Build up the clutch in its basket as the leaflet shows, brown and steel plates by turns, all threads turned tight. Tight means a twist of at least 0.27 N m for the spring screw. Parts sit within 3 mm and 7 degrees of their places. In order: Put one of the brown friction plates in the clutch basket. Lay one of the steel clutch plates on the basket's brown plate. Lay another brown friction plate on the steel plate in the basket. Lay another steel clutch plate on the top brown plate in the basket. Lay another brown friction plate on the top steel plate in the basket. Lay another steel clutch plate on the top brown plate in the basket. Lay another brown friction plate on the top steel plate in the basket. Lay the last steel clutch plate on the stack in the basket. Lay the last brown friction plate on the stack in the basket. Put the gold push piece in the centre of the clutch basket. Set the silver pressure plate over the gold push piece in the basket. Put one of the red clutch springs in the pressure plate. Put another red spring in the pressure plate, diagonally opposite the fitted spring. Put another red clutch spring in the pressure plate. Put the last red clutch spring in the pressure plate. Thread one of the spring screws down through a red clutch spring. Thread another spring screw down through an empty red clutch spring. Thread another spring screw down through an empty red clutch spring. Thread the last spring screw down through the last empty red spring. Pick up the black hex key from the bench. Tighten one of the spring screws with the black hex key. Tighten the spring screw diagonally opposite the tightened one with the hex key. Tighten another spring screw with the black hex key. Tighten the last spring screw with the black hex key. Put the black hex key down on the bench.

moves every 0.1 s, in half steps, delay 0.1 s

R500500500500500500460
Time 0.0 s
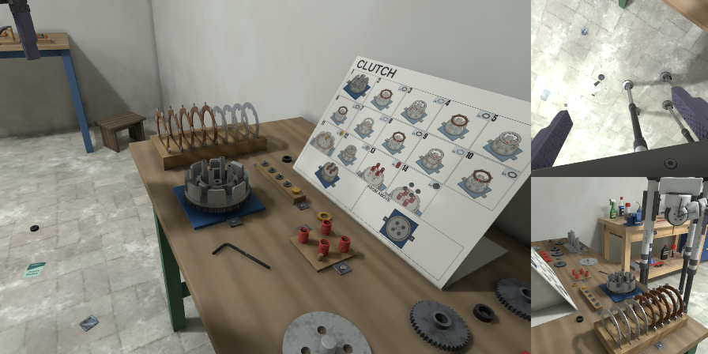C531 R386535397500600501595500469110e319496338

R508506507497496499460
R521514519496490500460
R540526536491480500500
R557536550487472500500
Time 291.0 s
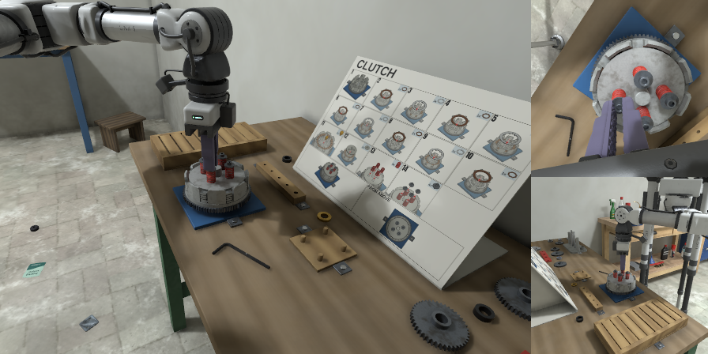C531 R477577379501600500516500599009e392523412

hold
R501502502500498500510
hold
hold
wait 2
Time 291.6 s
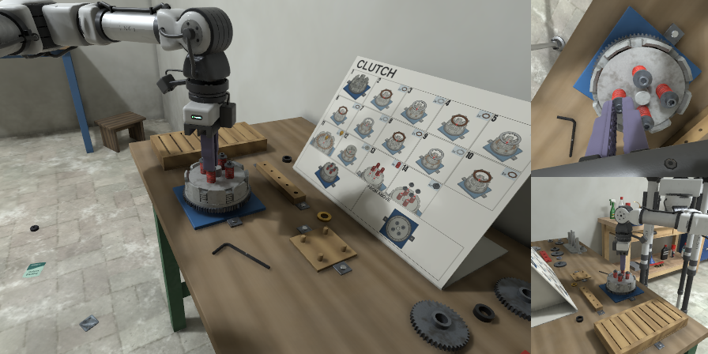C531 R477577379501600500517500599013e392523412

hold
R500498500
R499494498
R500486500
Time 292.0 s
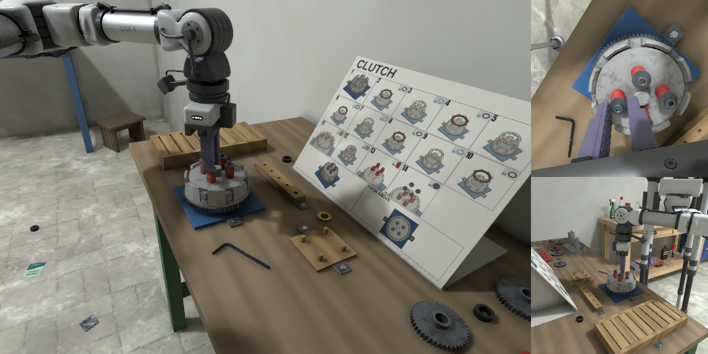C531 R477577379501600500517500599019e392523412

R500476500
R500466500
R499466498
R499470498
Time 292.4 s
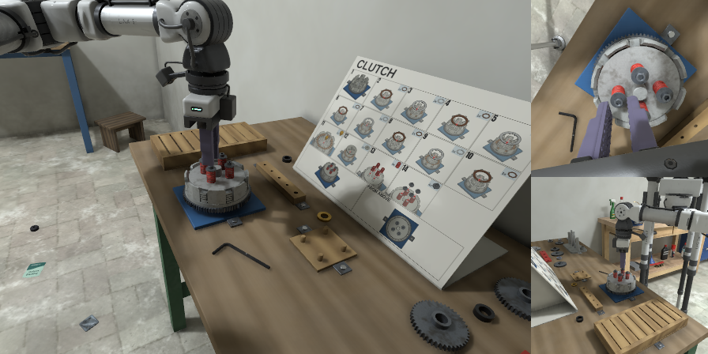C531 R477572379501600500517500599019e392520411

R500482500
hold
hold
hold
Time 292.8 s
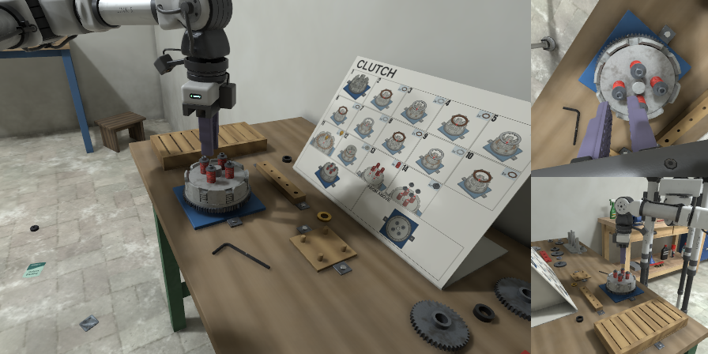C531 R477569379501600500516500599019e392519411

B495500500
B482500500
B465500500
B451500500
B447500500
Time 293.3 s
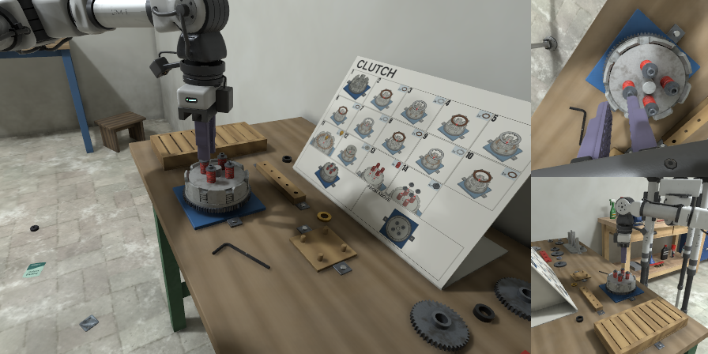C531 R475569371501600500516500599019e388519401

B453500500
B468500500
hold
hold
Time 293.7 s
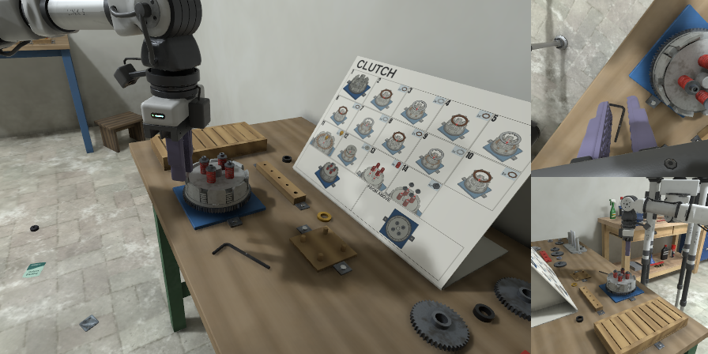C531 R469568354501600501516499599019e384519387

hold
hold
hold
hold
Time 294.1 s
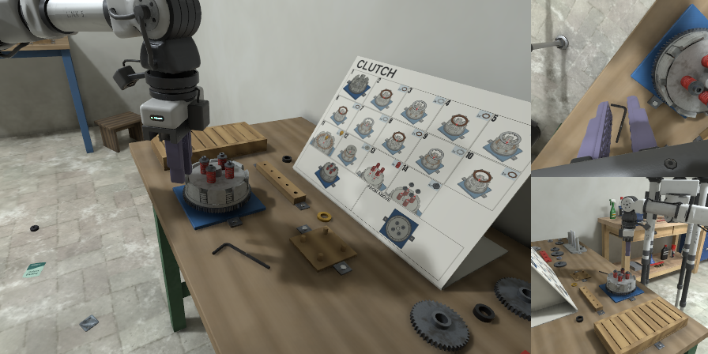C531 R470569355501600500516500599019e384519388

hold
R500498500500458500495
R500496500500416500500e499484498
R500496500500394500500
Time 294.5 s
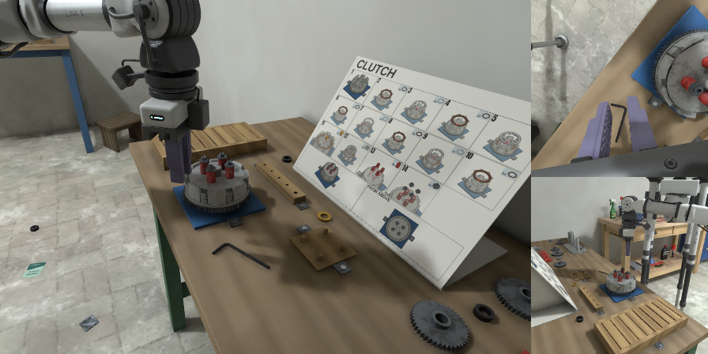C531 R470569355501600500499500600019e384518387

R500496500500392500500e496476497
R500496500500392500500
R500496500500390500500e500474496
R500496500500392500500
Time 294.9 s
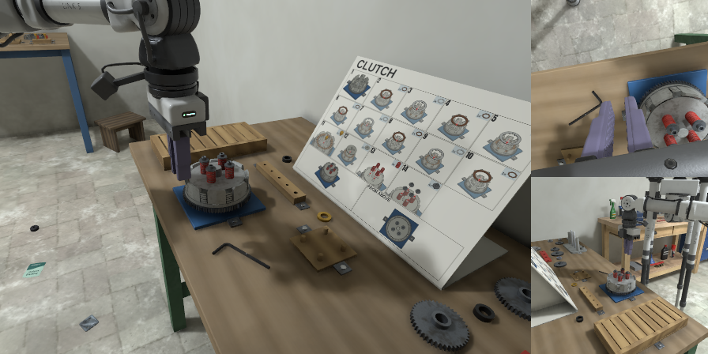C531 R470568355501600500432500573014e384514387

R500496500500392500500e497470495
R500496500500392500500
R502496499500396500500e499468494
R510506497500424500500
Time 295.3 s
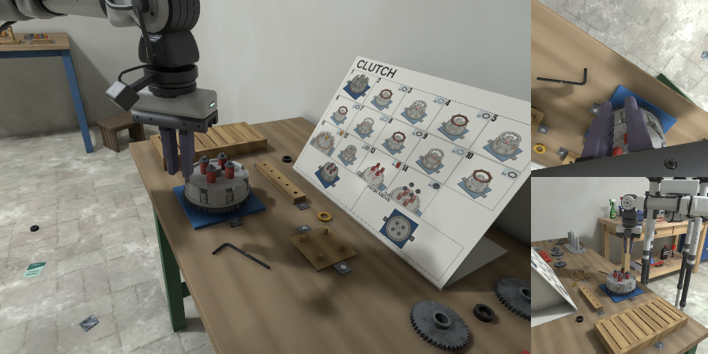C531 R470567355501600500400501507014e383508386

R520518495500456500500
R530534489500470500500
R540544486500466500500
R546548484500462500500
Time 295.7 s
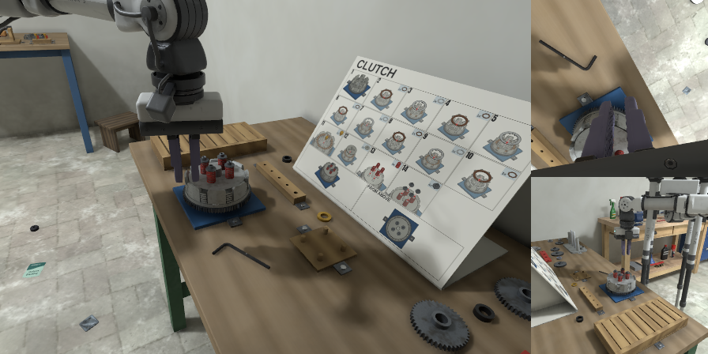C531 R474571354501600500404501473014e390509387

R546550484501462502500
R546548484500462500500
R546548484500462500500e558518500
R546548485500460500500e557518498
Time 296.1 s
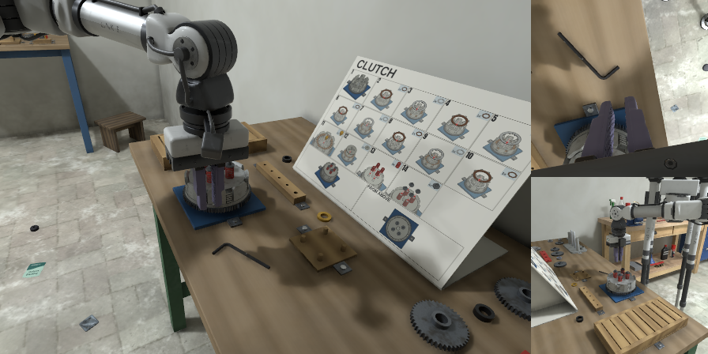C531 R483581350500600500414500449014e401513387

R548550485500460500500e555516497
R546550484502462499500e554524495
R544546485502464499500e553528493
R536538486500468500500e544526494
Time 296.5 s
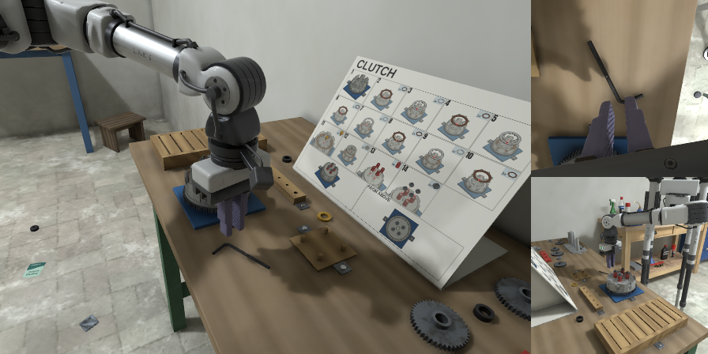C531 R492591347500600500431500428014e413517386

R527528491500476500500e529514495
R515516495
R506506499500496500500
hold
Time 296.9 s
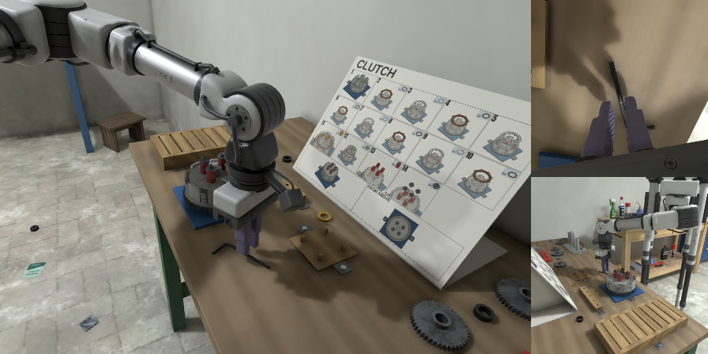C531 R497596345499600500442500419014e417519386

hold
hold
R499500498
R499502498
R498506496501500497500
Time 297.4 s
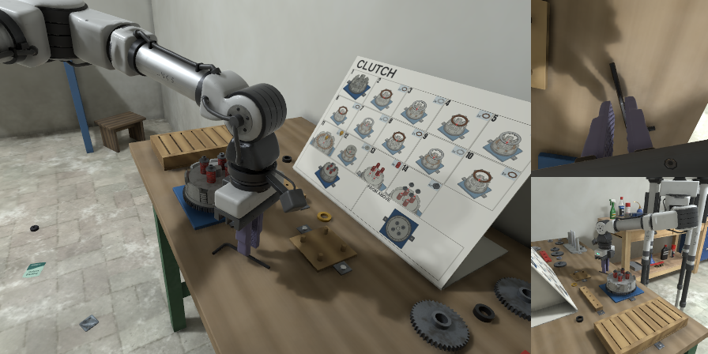C531 R497596345499600500442500419014e417519386

R498510496
R499510498
R500510500
R500512500
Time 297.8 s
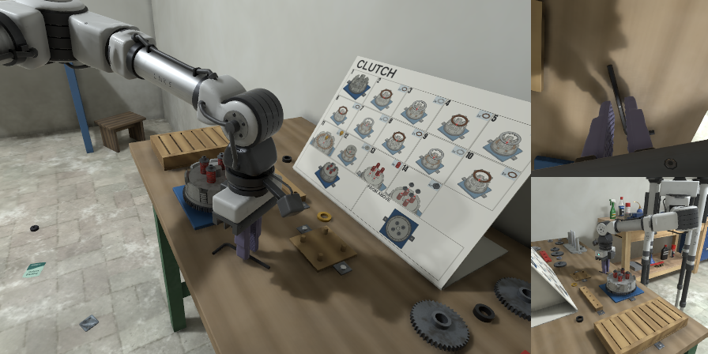C531 R497598345501600500442501419014e417520386

R500512500
R500510500
R500508500
R500506500
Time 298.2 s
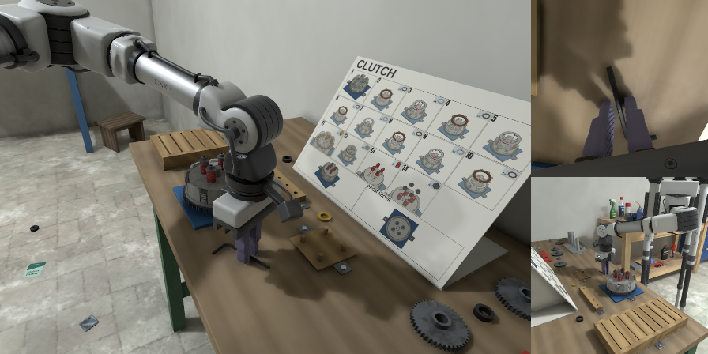C531 R497600345501600500442501419014e417522386

R500500500
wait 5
R500500500500500500486
hold
hold
hold
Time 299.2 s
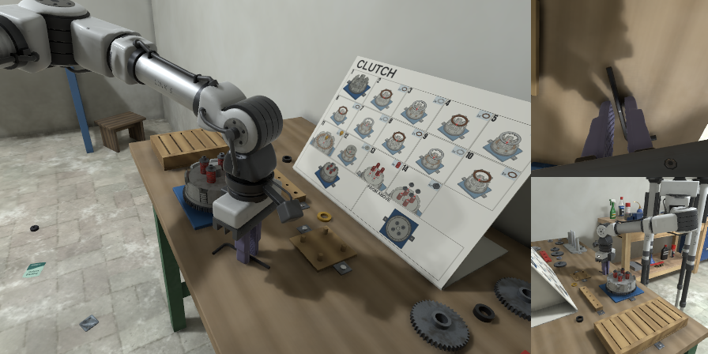C531 R497600345501600500442501419013e417522386

hold
hold
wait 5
R501492502
R500480504504500500500
